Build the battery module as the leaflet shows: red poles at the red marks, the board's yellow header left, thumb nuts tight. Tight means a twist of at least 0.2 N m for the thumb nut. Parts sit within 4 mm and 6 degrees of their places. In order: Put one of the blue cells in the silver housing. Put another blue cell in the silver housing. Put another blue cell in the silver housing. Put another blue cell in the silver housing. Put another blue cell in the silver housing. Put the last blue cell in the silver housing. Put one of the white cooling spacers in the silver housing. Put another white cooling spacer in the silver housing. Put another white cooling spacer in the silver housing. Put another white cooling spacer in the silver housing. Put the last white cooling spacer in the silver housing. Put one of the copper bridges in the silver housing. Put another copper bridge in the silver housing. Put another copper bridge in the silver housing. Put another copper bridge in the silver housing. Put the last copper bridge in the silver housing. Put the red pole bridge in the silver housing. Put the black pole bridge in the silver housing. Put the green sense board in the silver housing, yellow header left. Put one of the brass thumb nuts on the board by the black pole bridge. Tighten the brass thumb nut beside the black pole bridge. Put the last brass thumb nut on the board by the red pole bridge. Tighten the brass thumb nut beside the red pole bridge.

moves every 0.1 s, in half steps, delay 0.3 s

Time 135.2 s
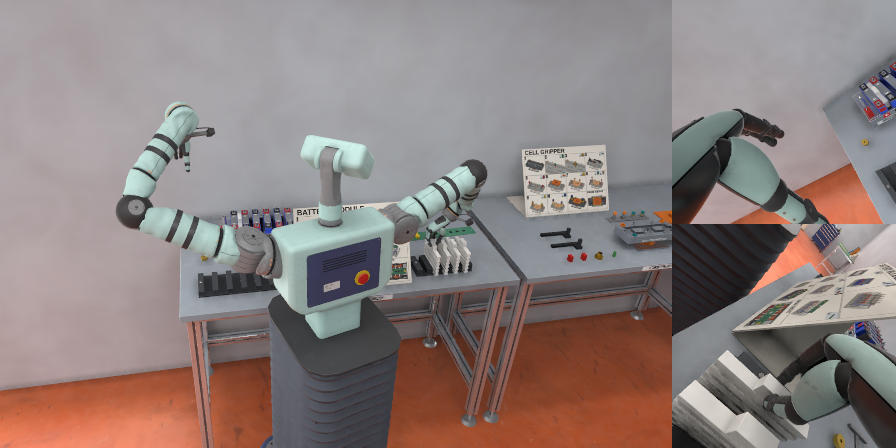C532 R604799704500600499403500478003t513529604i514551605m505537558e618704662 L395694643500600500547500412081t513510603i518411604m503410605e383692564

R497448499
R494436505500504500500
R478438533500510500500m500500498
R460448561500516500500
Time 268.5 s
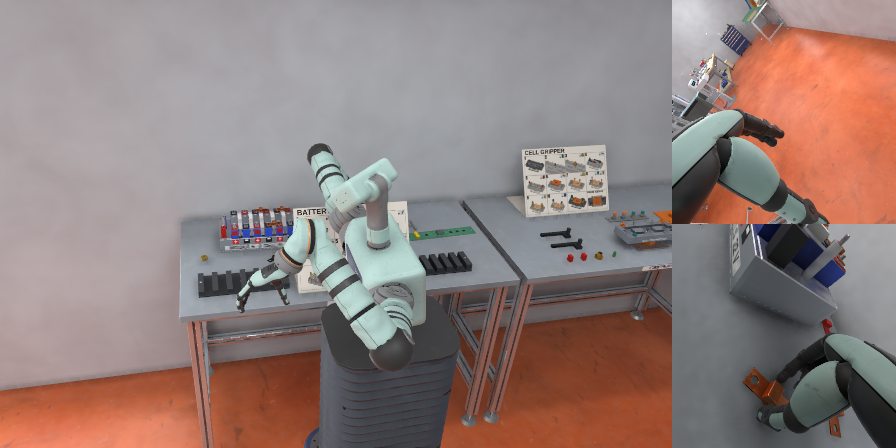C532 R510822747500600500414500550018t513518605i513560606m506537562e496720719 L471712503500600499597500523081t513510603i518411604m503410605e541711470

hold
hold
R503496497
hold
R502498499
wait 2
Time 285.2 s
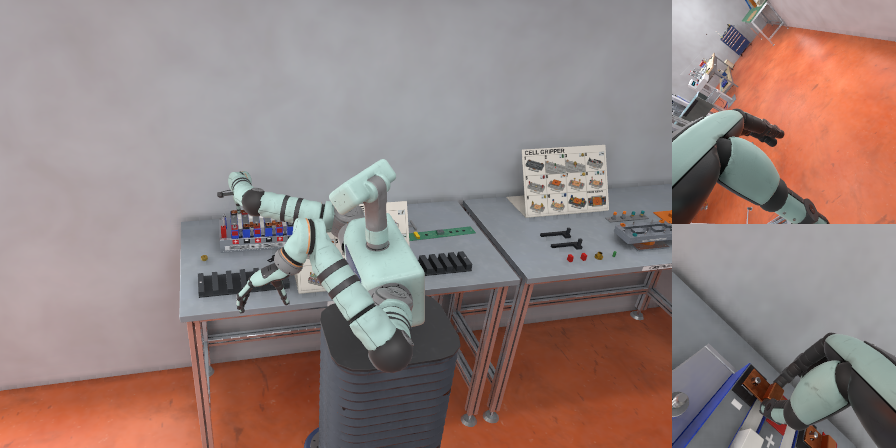C532 R414797753501600503482497598008t513524604i513552605m505538553e446737663 L471712503500600499597500523081t513510603i518411604m503410605e541712470

Rt499500500i500499500
R502496499t500499500i500501500
Rt500498500i500501500
Rt500498500i500502500
Rt500497500i500503500
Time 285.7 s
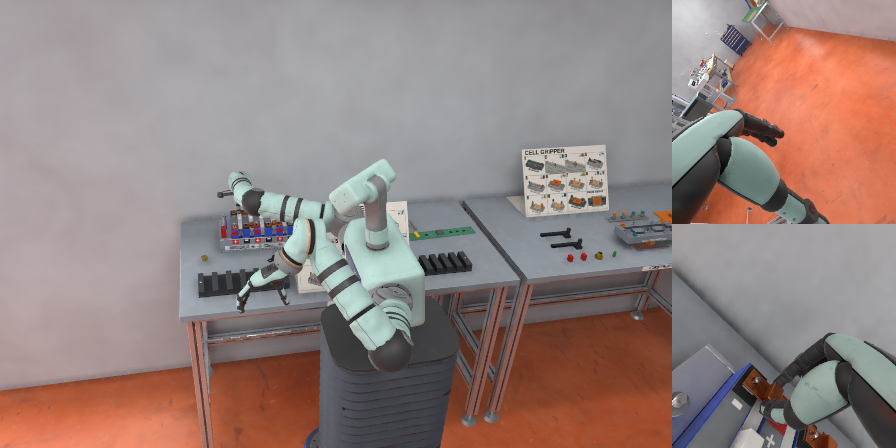C532 R414797753501600503482497598009t513523604i513553606m505538553e446737663 L471712503500600500597500523081t513510603i518411604m503410605e541712470

Rt500495500i500507500m500500502
Rt500496500m500499506
Rt500498500m500498506
Rm500499506
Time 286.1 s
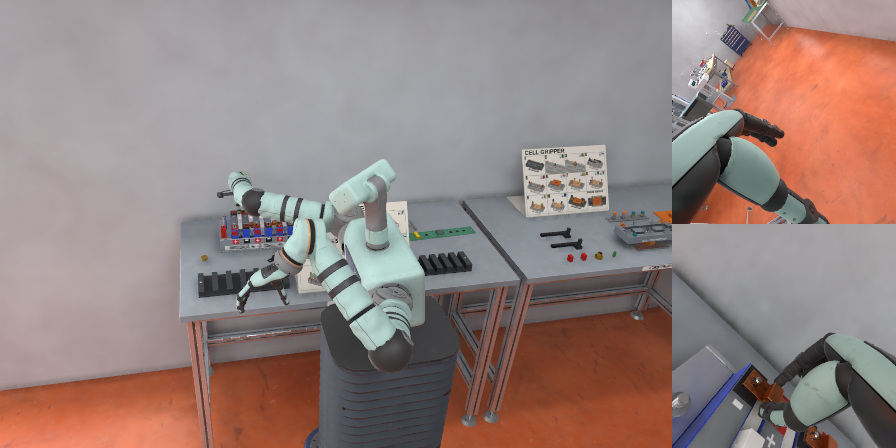C532 R414797753501600503482497598013t513521604i513555606m505538553e446737663 L471712503500600500597500523081t513510603i518411604m503410605e541712470

Rm500500504
Rm500501503
R503484500
R506462501
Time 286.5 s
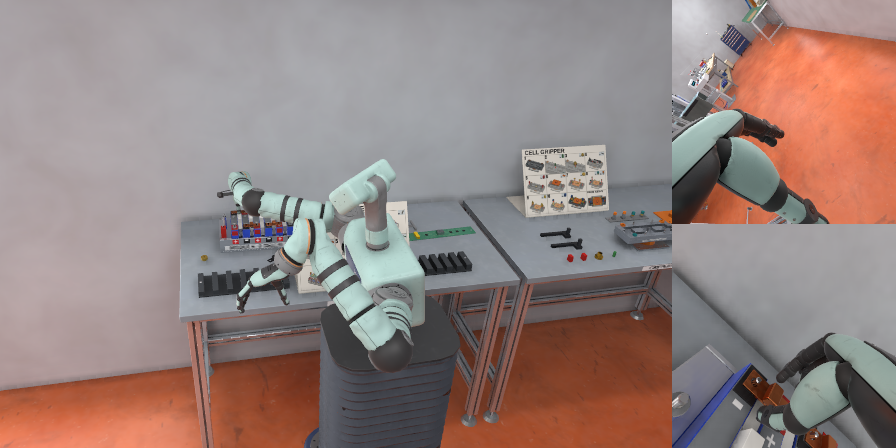C532 R414797753501600503482497598018t513518604i513561606m505536560e446737663 L471712503500600499597500523081t513510603i518411604m503410605e541712470

R518440509498502504500m500500501
R539426522498502510500e514434514
R559422534497502515500
R573426541495504519500
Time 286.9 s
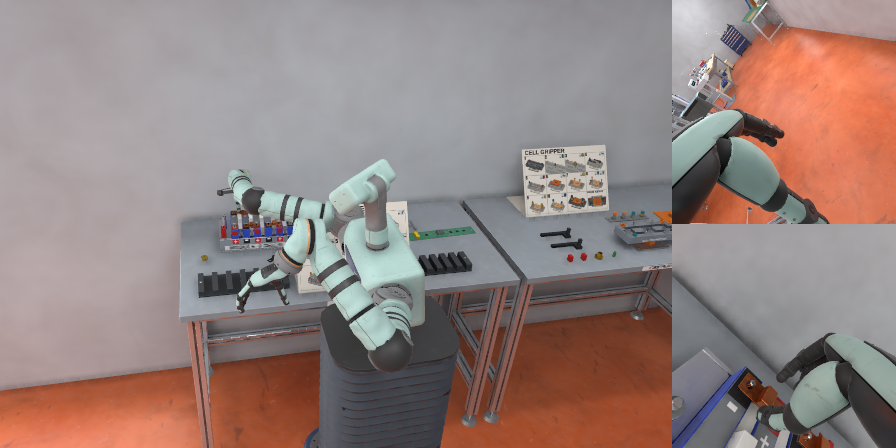C532 R414792753500600503482498598018t513518604i513561606m505537562e447732663 L471712503500600499597500523081t513510603i518411604m503410605e541712470

R582440549495504522500
R589458554495504522500
R590488555495506525500
R588524552496506527500
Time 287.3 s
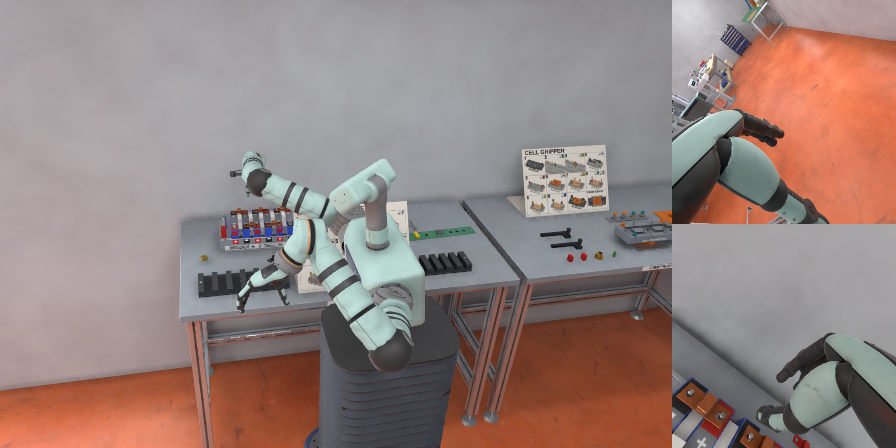C532 R428776761487599500485498599018t513518604i513561606m505536562e454714670 L471712503500600499597500523081t513510603i518411604m503410605e541711470

R581554547496504527500
R571574542495504525500
R565584537496504524500i499500499
R559586534496504524500
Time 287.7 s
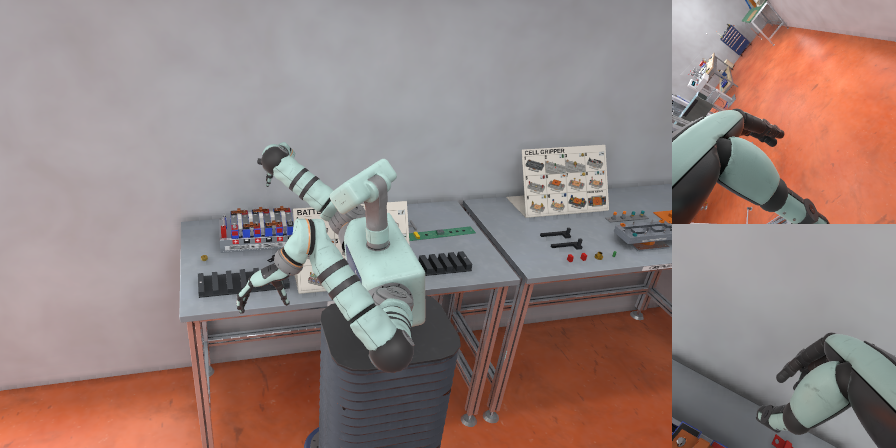C532 R446777772468595498489499599018t513518604i513561606m505536562e465706687 L471712503500600500597500523081t513510603i518411604m503410605e541711470

R554582530498504523500
R549574524498504517500e555542569
R539562519499502511500e554538559
R528550515501502510500
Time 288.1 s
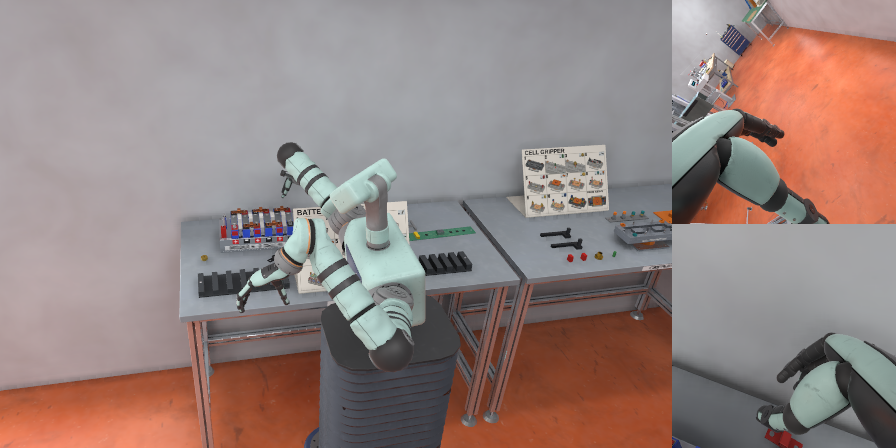C532 R459796780451587496492501600018t513518604i513561605m505536562e476715706 L471712503500600500597500523081t513510603i518411604m503410605e541711470

R518538509
R510530502e536514525
R504520499e533504517
hold
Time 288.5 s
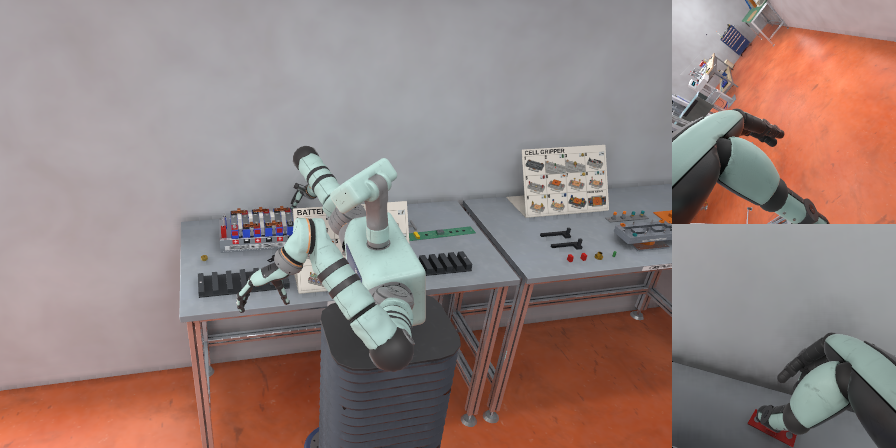C532 R467810785443582497494500600018t513518604i512561605m505536562e486722716 L471712503500600499597500523081t513510603i518411604m503410605e541711470

R502498499
hold
hold
R503508497
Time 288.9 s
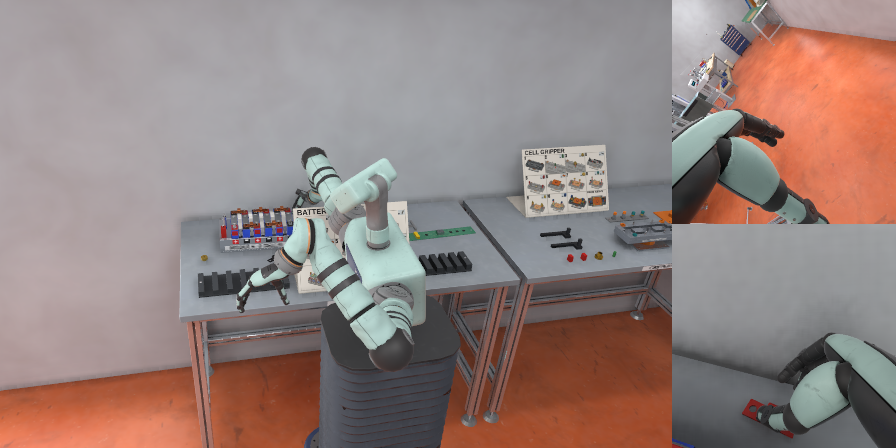C532 R467814785443582497494500600018t513518604i512561605m505536562e491723718 L471712503500600499597500523081t513510603i518411604m503410605e541711470

R502518496e528508515
R500522497e545508520
R502524496e548512520
R503522497
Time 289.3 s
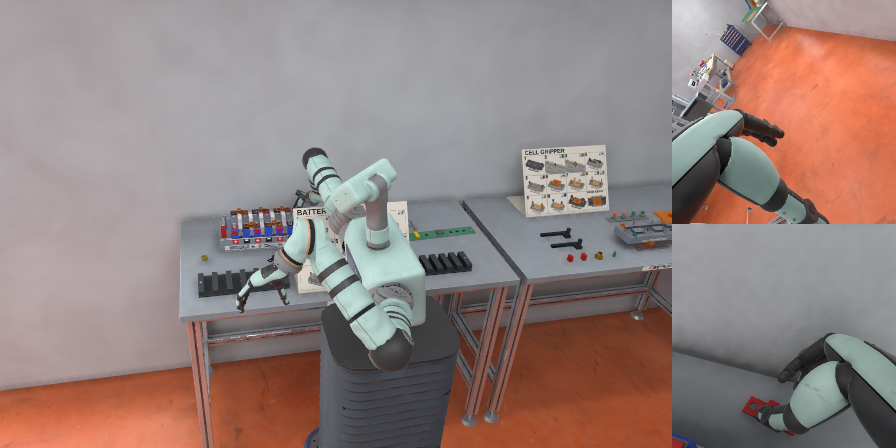C532 R467816785443582497495500600018t513518604i512561605m505536562e494724720 L471712503500600499597500523081t513510603i518411604m503410605e541711470

R502518499
R502510499
hold
hold
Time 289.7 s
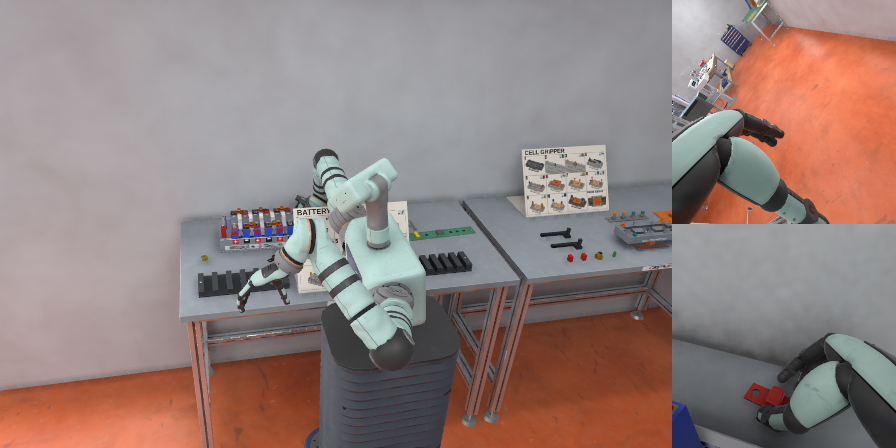C532 R467822785443582497494500600018t513518604i512561605m505536562e502727723 L471712503500600499597500523081t513510603i518411604m503410605e541711470

R502494499
hold
hold
hold
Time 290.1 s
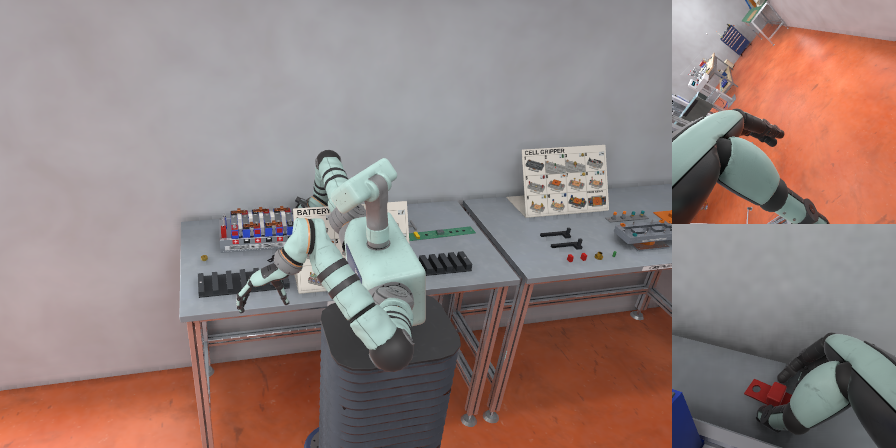C532 R467822784443582497494500600018t513518604i512561605m505536562e503727723 L471712503500600499597500523081t513510603i518411604m503410605e541711470

Rt500505500i500496500
hold
Rt500505500
Rt500504500i500496500
Rt500504500i500496500
Rt500504500i500496500
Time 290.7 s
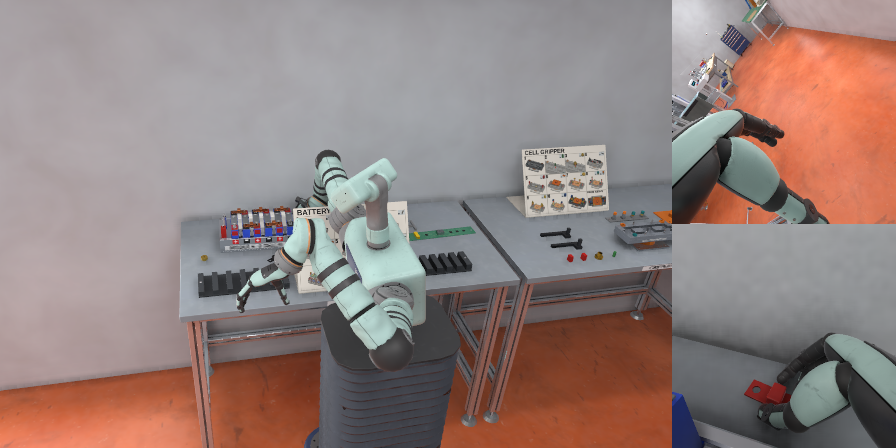C532 R467822784443582497494500600013t513522604i513558605m505536562e503727723 L471712503500600499597500523081t513510603i518411604m503410605e541711470

Rt499504500i500496500
Rt500502499i501498499
Rt500506498i501494498m500500499
Rt501510497i502490497m500500497
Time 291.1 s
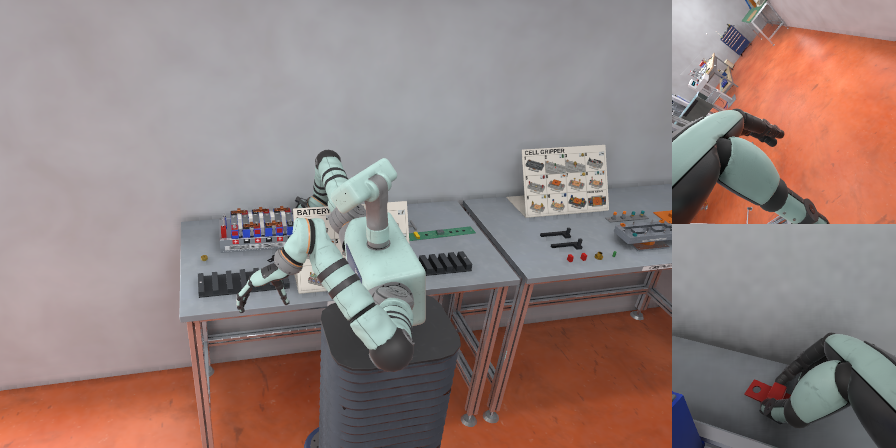C532 R467822784443582497494500600008t513525605i513555605m505536562e503727723 L471712503500600499597500523081t513510603i518411604m503410605e541711470

hold
Rt501510497m500500497
Rm500500497
hold
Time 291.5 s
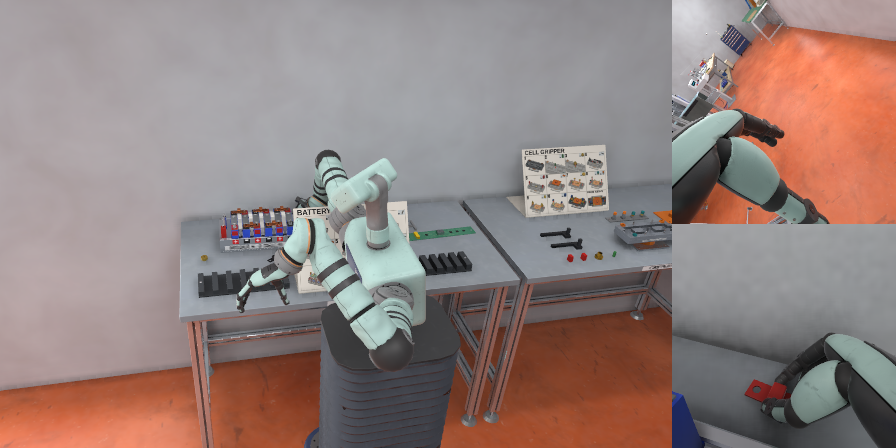C532 R467822785443582497494500600007t513526604i513554605m505537560e503727723 L471712503500600499597500523081t513510603i518411604m503410605e541711470

Rm500500497
R502488499
R502472499e482482491
R502456499i501490497m500500498e470470483
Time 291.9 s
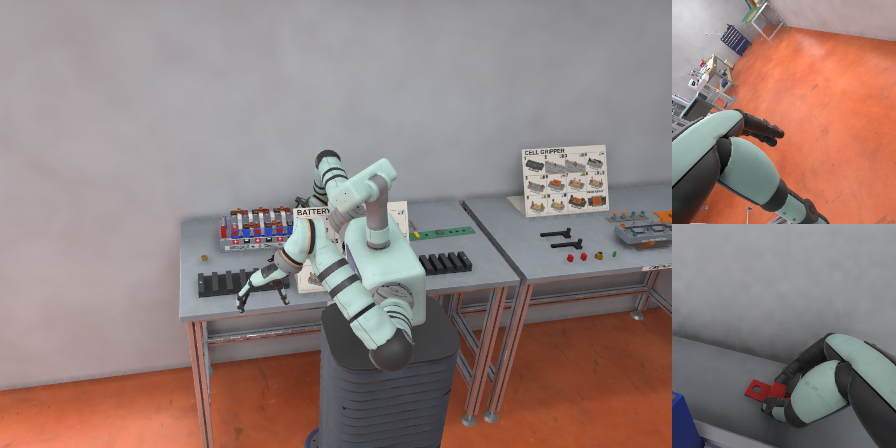C532 R467822784443582497494500600007t513526604i514554605m505537557e503727723 L471712503500600499597500523081t513510603i518411604m503410605e541711470

R500442497e455462475
R494428489498498501500
R486412483t502509497m500501498
R478404474500496500500
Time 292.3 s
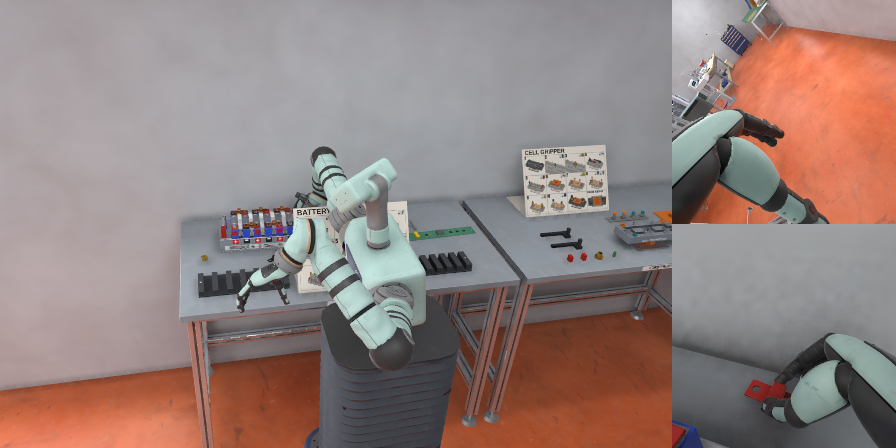C532 R467814784443582497494500600007t513526604i513554605m505537555e496721720 L471712503500600499597500523081t513510603i518411604m503410605e541711470

R468404462
R460408452500496500500
R452416446500494500500e472438432
R447422440
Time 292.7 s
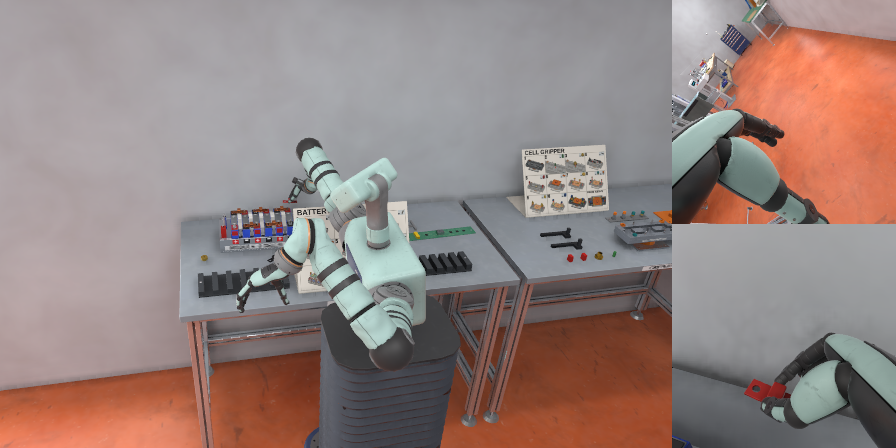C532 R461794779443582495492500600007t514526604i513554605m505538553e484708708 L471712503500600499597500523081t513510603i518411604m503410605e541711470

R445426437500496500500
R439436433500494500500
R434450427498494501500
R432472424498494501500
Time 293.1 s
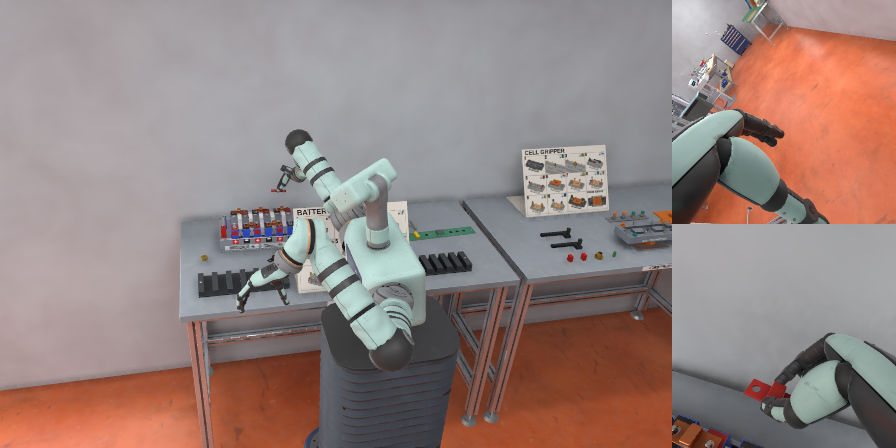C532 R450777766443582494490500599007t514526604i513554605m505538553e477695691 L471712503500600499597500523081t513510603i518411604m503410605e541711470

R429496421500494500500
R432520424500494500500
R437540428
R441552432497496500500
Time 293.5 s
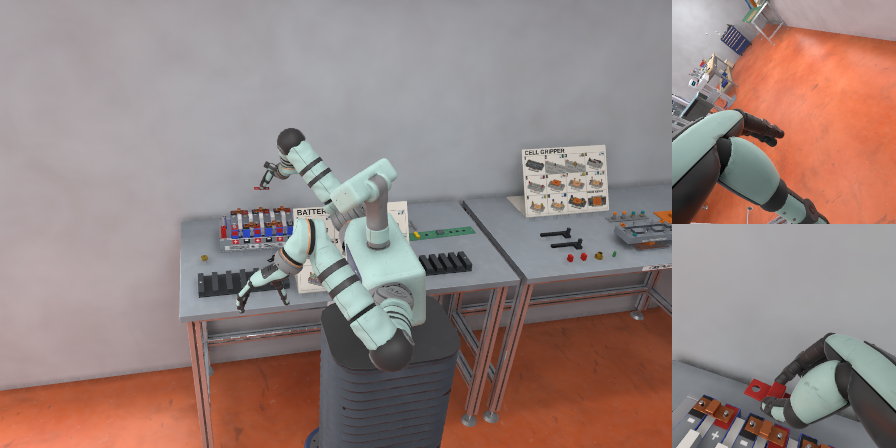C532 R434771750443582492486499599007t514526604i513554605m505538553e471690675 L471712503500600499597500523081t513510603i518411604m503410605e541711470

R442556436500494500500e457542458
R449552441500496500500e461544460
R458544449
R467536460498498501500
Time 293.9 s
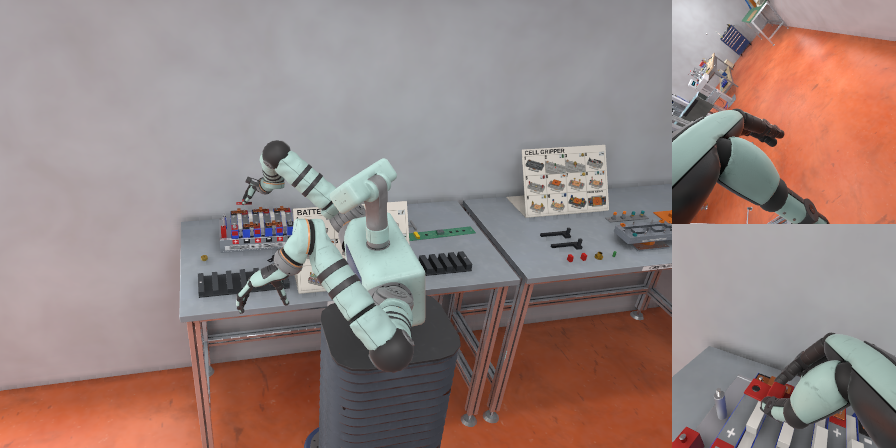C532 R419782734444582490482500598007t514526604i513554605m505538553e461698664 L471712503500600499597500523081t513510603i518411604m503410605e541711470

R474528469
R483516480
hold
R500498500
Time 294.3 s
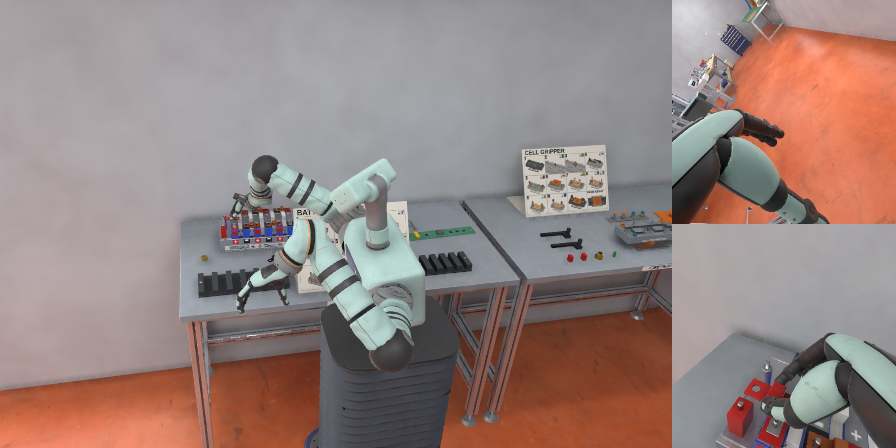C532 R411791725444582489481500598007t514526604i513554605m505538553e455706657 L471712503500600500597500523081t513510603i518411604m503410605e541711470

hold
hold
R503496500
R503498500502500499500
R500502497507502496500t500509498
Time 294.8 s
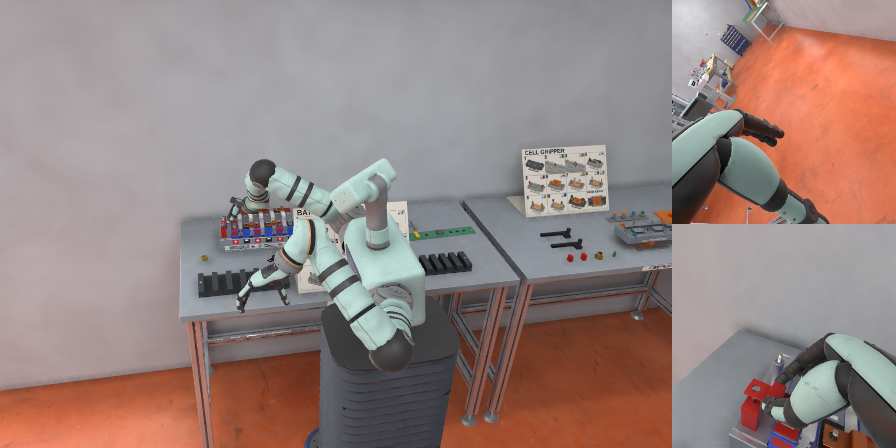C532 R409792724443582489481500598007t514526604i513554605m505538553e454707656 L471712503500600500597500523081t513510603i518411604m503410605e541711470

R499508496512504493500
R500510497
R502508499503500497500
R503506500
R504506502
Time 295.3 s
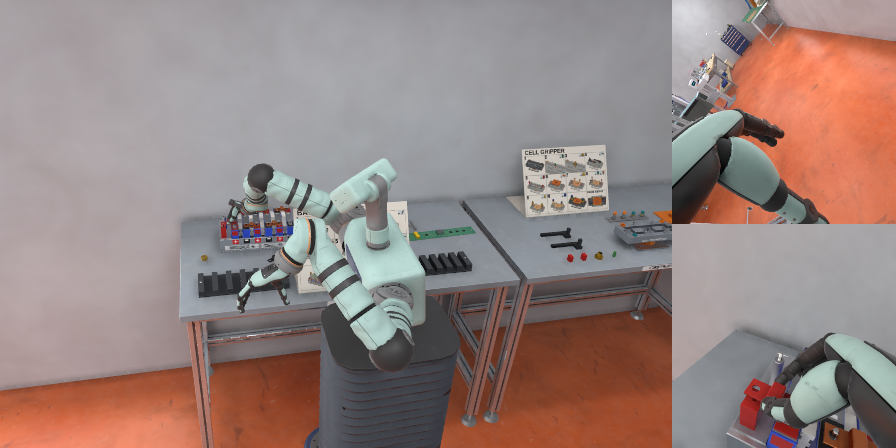C532 R409794723446584494483496598007t514526604i513554605m505538553e452711651 L471712503500600499597500523081t513510603i518411604m503410605e541711470

R503508500
R501508502
hold
hold
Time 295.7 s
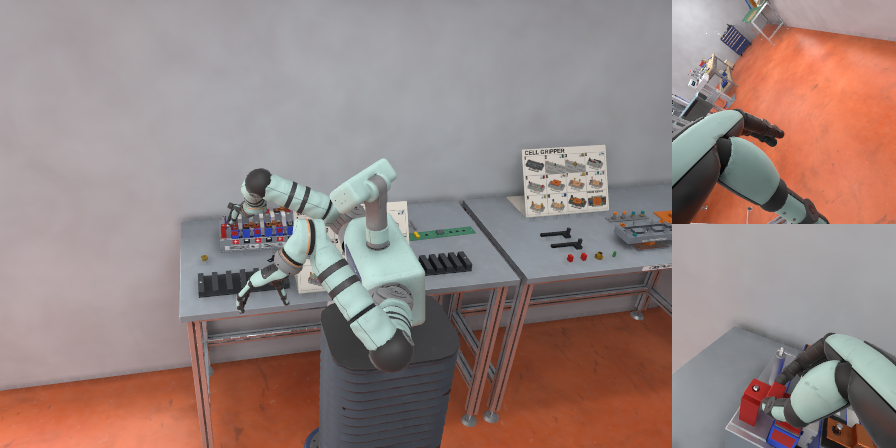C532 R409796723447585495483495598007t514526604i513554605m505538553e451714650 L471712503500600500597500523081t513510603i518411604m503410605e541711470

hold
hold
hold
hold
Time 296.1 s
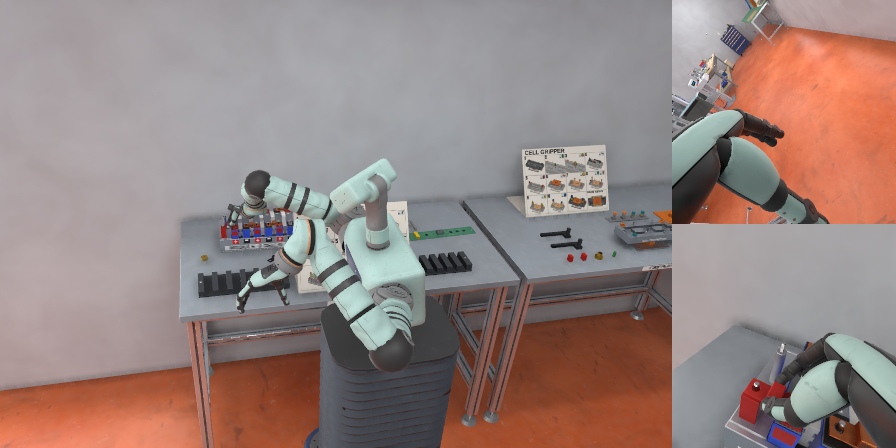C532 R409797723447585495483495598007t514526604i513554605m505538553e451714651 L471712503500600500597500523081t513510603i518411604m503410605e541711470

R501500502
hold
hold
Rt500507498i501493498
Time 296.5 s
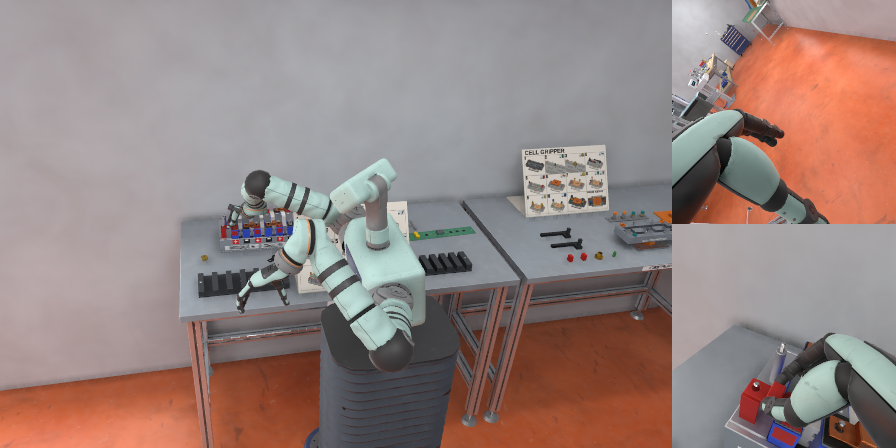C532 R409797723447585495483495598007t514526604i513554605m505538553e451714651 L471712503500600500597500523081t513510603i518411604m503410605e541711470

Rt500502499i500497499
R501498502t500499500i500501500
Rt500499500i500501500
Rt500498500i500502500
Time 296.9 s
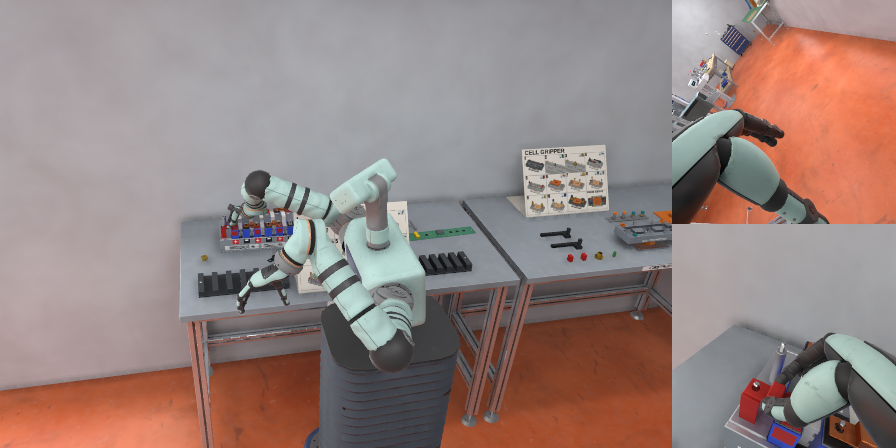C532 R409797723447585495483495598009t514525604i513555605m505538553e451714651 L471712503500600500597500523081t513510603i518411604m503410605e541711470

Rt500498500i500502500
Rt500494500i500505500m500500501
Rt499494500i500504500m500499505
Rm500500505
Rt499498500m500500505
R503494500m500500505
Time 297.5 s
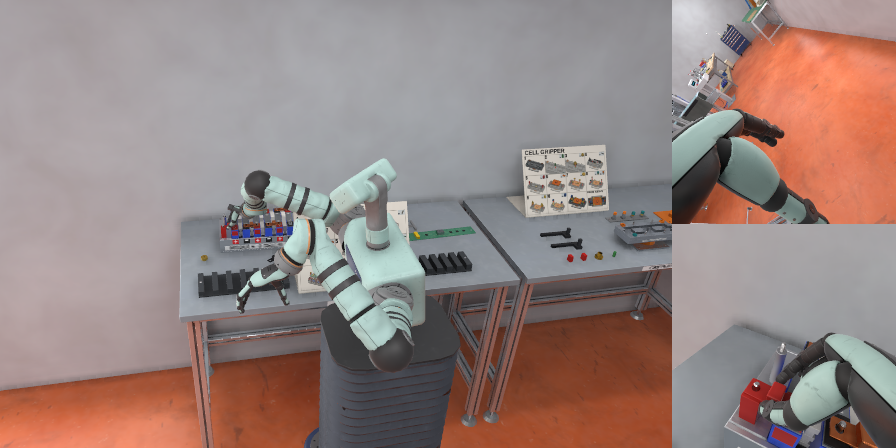C532 R409798724447585495483495598016t514520604i513559605m505537554e451714651 L471712503500600500597500523081t513510603i518411604m503410605e541711470

R503480500
R503464500m500499503
R503448500
R501438502m500500501
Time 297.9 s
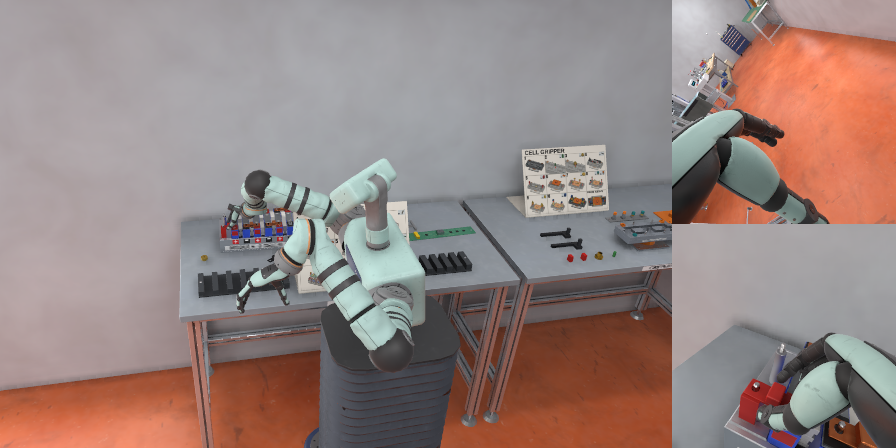C532 R409796723447585495483495598018t513518604i513560605m505537561e451713651 L471712503500600500597500523081t513510603i518411604m503410605e541711470

R500442500e527452504
R503456500e524462506
R503476500e513480503
Re503494500
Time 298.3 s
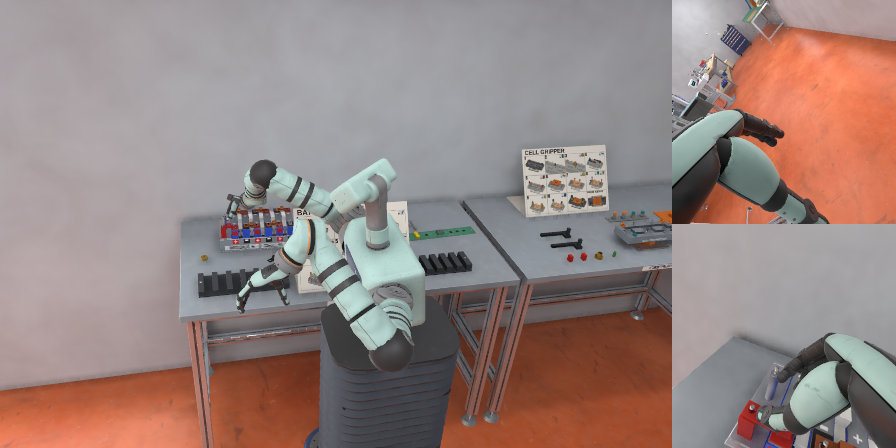C532 R409784723447585495483495598018t513518604i513560605m505536562e457702651 L471712503500600500597500523081t513510603i518411604m503410605e541711470

hold
R501498502
B501501500
B506508500
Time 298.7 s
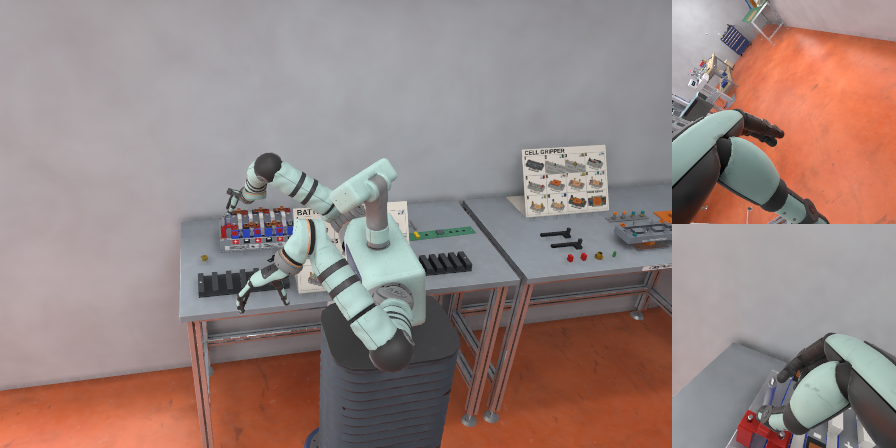C532 R409781723447585495483495598018t513518604i513560605m505537562e458700651 L471712503500600500597500523081t513510603i518411604m503410605e541711470

B514520499
B521530499
B524534499
B522531499
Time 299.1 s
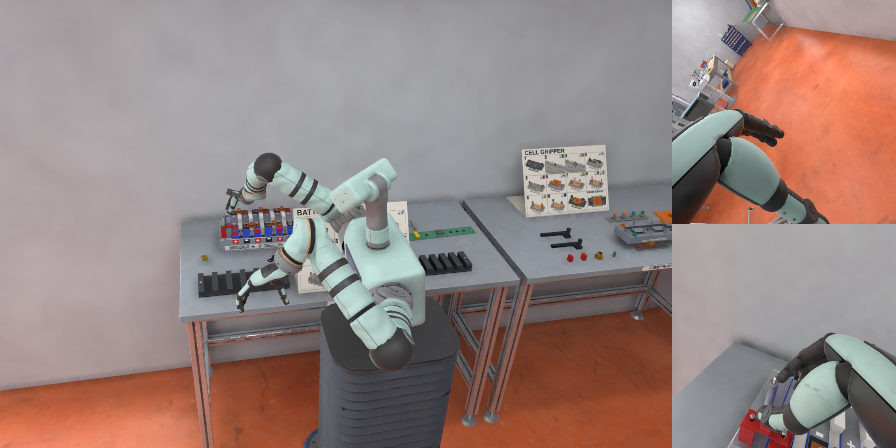C532 R408782721447585494483496598018t513518604i513560605m505537562e456700647 L470711501499600499597501523081t513510603i518411604m503410605e539711465

B515521499
hold
hold
hold
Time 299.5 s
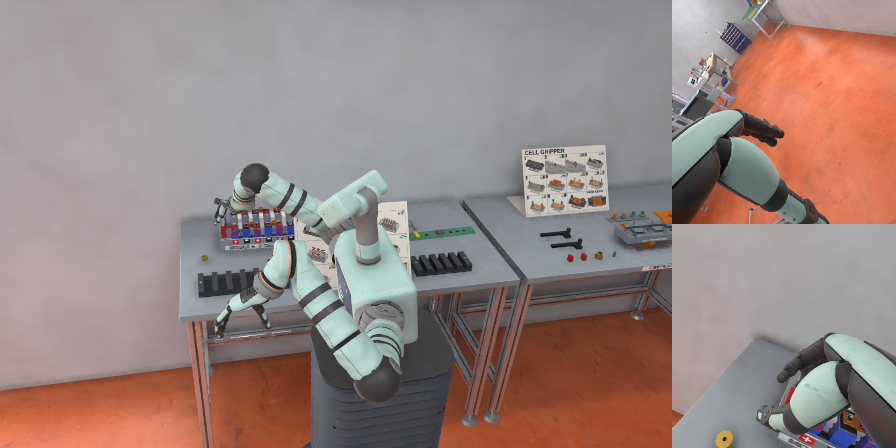C532 R401781702448585496483494598018t513518604i513560605m505537562e451700633 L461713480500600501597499523081t513510603i518411604m503410605e533711451

hold
hold
hold
hold
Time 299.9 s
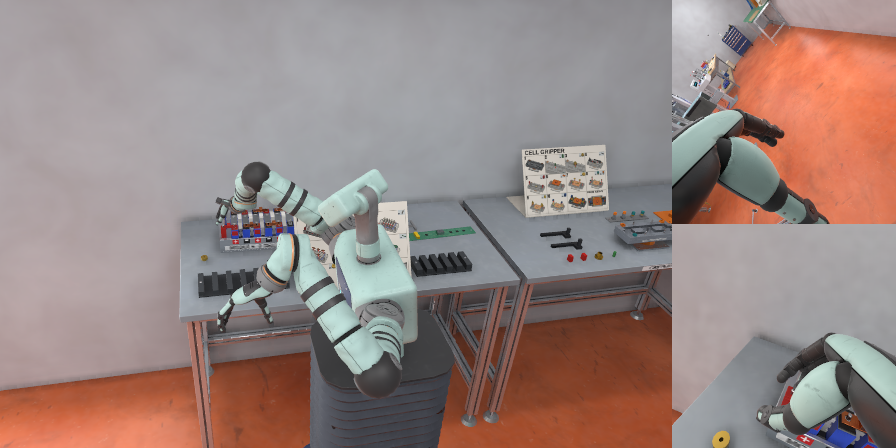C532 R403782707447585495483496598018t513518604i513560605m505537562e451699633 L464711487499600499597501523081t513510603i518411604m503410605e533711451

hold
hold
hold
R521508503501496492500
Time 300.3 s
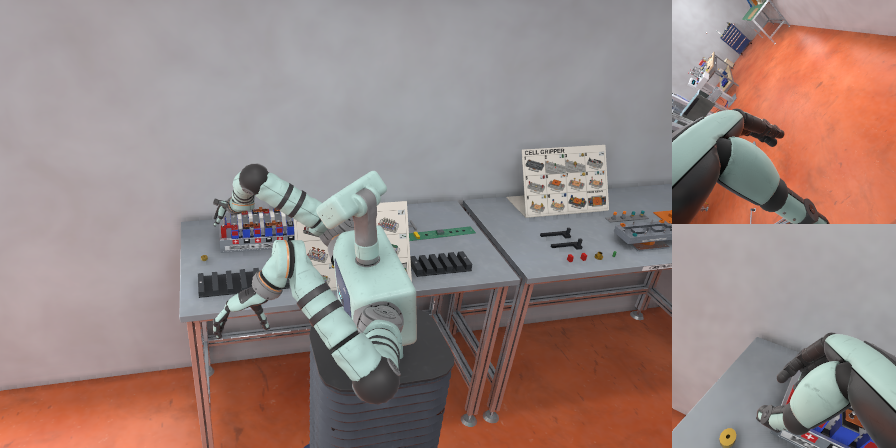C532 R402781704447585495483495598018t513518604i513560605m505537562e451700633 L463712483500600500597500523081t513510603i518411604m503410605e533711451

R544520502505490481500
R562528505507484468500
R575534508511478457500
R576536509516474450500
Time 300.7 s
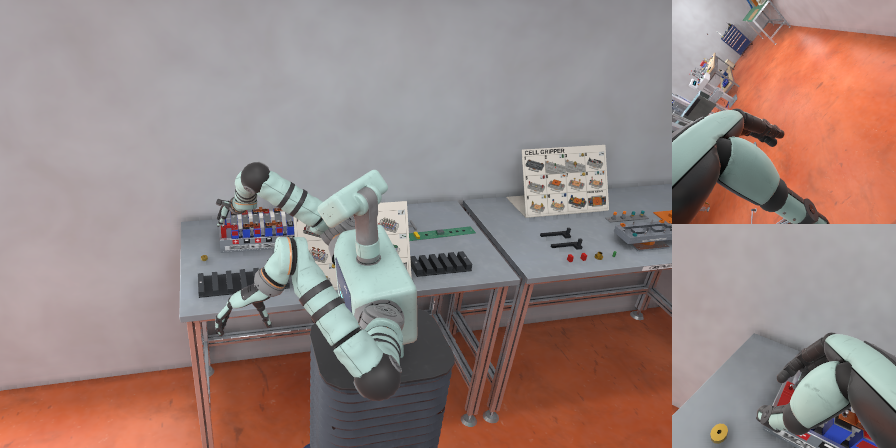C532 R407784705453588495479495598018t513518604i513560605m505537562e451700633 L463712484500600499597500523081t513510603i518411604m503410605e533711451

R573534509519474448500
R570534506522474448500
R569534505523472449500e473552462
R569536505526472450500
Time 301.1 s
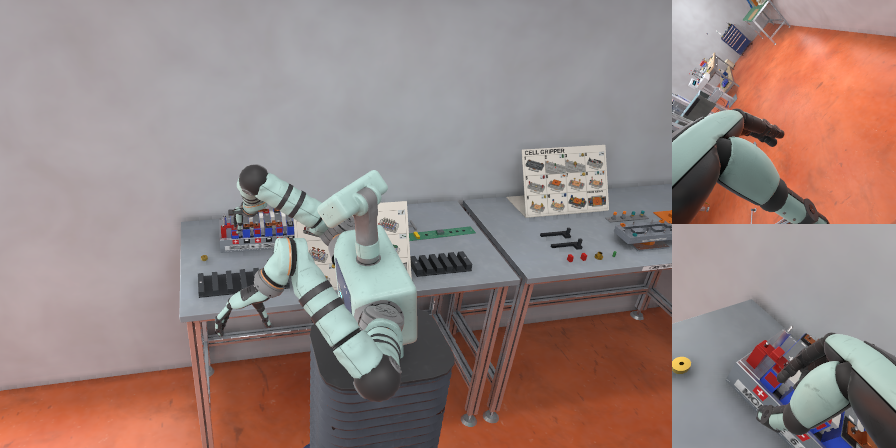C532 R424792707489599500460496591018t513518604i513560605m505537562e449703632 L463712484500600499597500523081t513510603i518411604m503410605e533711451

R571538503528474453500
R571542503528476458500
R569542505526480465500
R556540505521484475500
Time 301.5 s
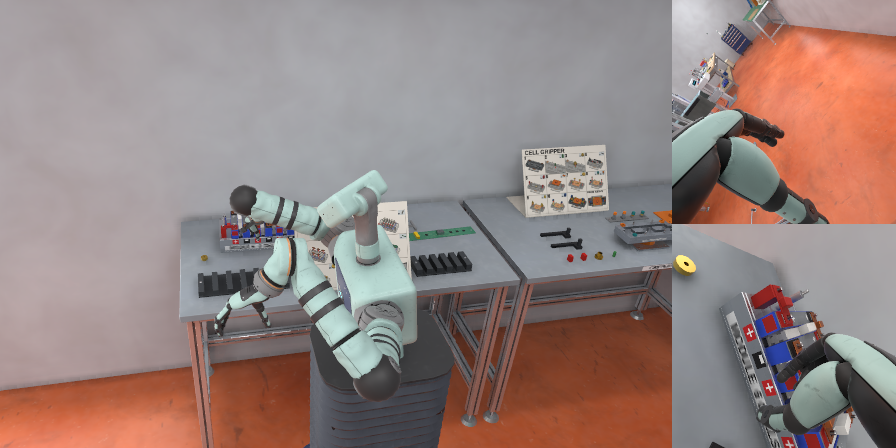C532 R440801708525595521440498580018t513518604i513560605m505537562e442721621 L463712484500600499597500523081t513510603i518411604m503410605e533711451

R541536505514490483500
R524534503508494491500
R508528501
R503516500
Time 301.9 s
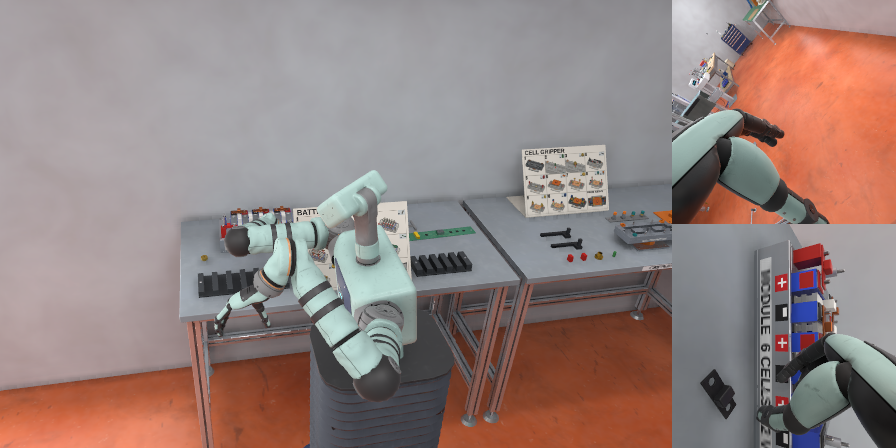C532 R453810709540583539430500572018t513518604i513560605m505537562e440747611 L463712484500600500597500523081t513510603i518411604m503410605e533711451

hold
hold
hold
R500508500
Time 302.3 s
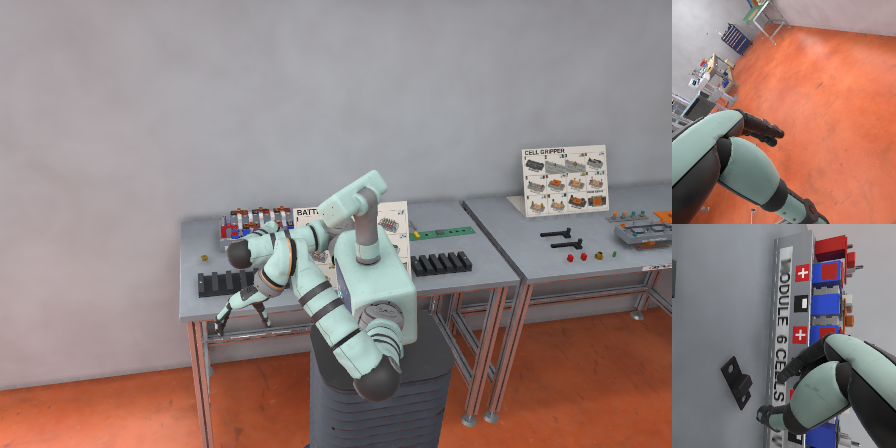C532 R454814709540582540429500571018t513518604i513560605m505537562e441753610 L463712484500600500597500523081t513510603i518411604m503410605e533711451

R499520498
R500524497
R502524499502500499500
R500524500e503516500
R501520502
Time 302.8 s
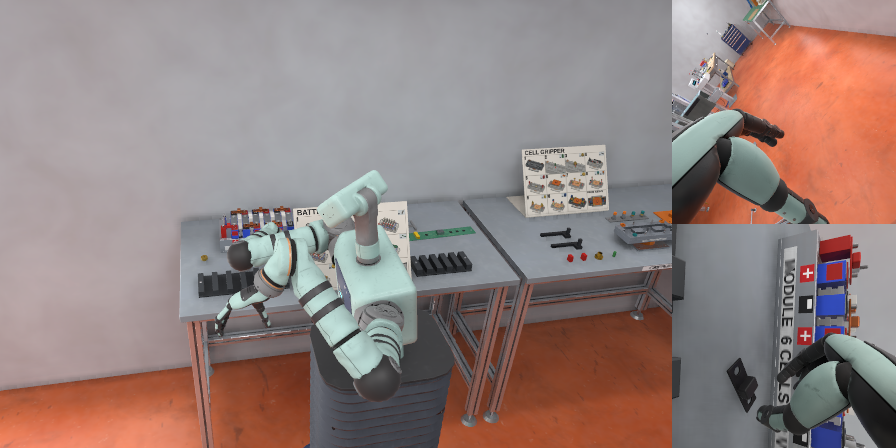C532 R454817709540582540429500571018t513518604i513560605m505537562e442756610 L463712484500600500597500523081t513510603i518411604m503410605e533711451

R504512502
hold
R500498500
hold
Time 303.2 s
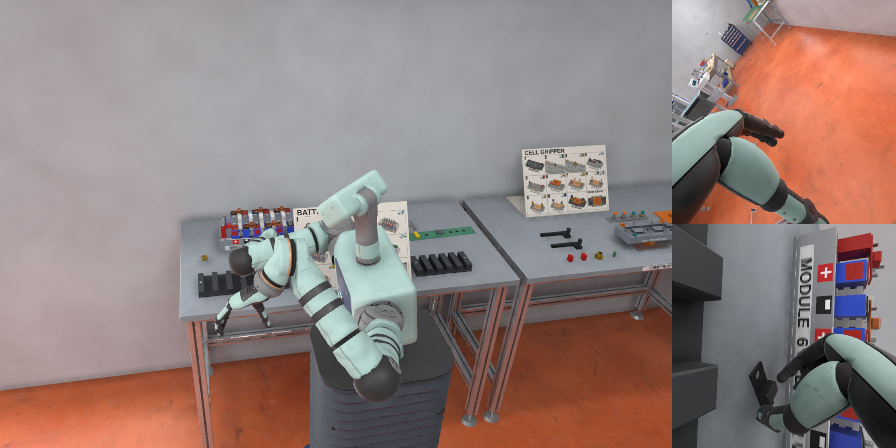C532 R454822709541582541429500571018t513518604i513560605m505537562e442759610 L463712484500600500597500523081t513510603i518411604m503410605e533711451

Rt500502500i500498500
Rt500505500i500496500
hold
Rt500504500i500496500
Rt500504500i500496500
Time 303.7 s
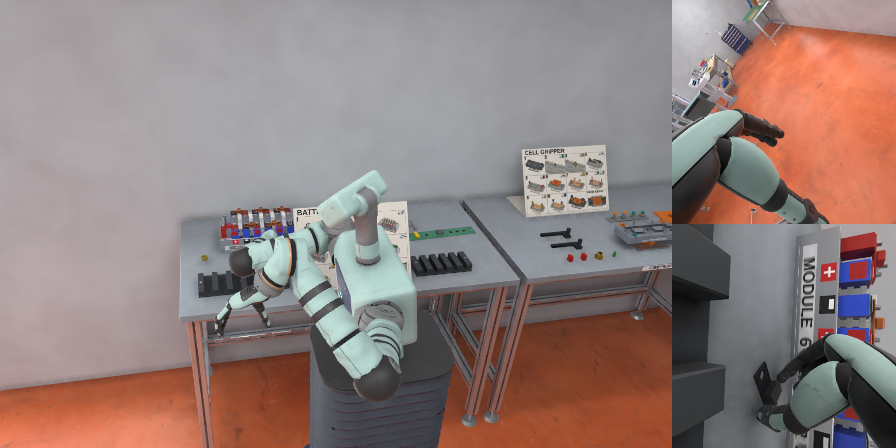C532 R454823709541582541429500571016t513520604i513559605m505537562e442759610 L463712484500600500597500523081t513510603i518411604m503410605e533711451

hold
Rt500504500i500496500
Rt500500499i500499500
Rt500504499i500496499m500500499
